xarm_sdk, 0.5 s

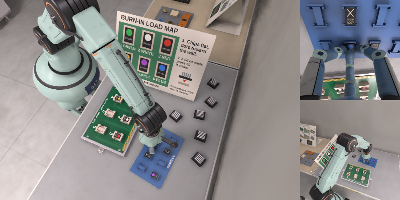R 463 -248 21, 0 -2 -100, -67 -75 2, 13, tips 0 -16 146, 16 9 147, 8 -4 131. Camera 548 -448 790, -18 44 -88, 95 31 -4
arm.set_servo_cartesian([462.5, -247.9, 20.6, 179.1, -0.7, -41.8])
arm.set_gripper_position(75)
arm.move_thumb(0.0, -15.9, 145.9)
arm.move_index(15.6, 9.1, 147.3)
arm.move_middle(7.6, -4.5, 130.6)

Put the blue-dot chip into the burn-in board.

arm.set_servo_cartesian([432.7, -250.3, 48.6, 178.8, 0.1, -40.6])
arm.set_gripper_position(58)
arm.move_thumb(0.0, -13.2, 145.0)
arm.move_index(14.7, 6.0, 146.4)
arm.move_middle(7.7, -4.6, 130.4)
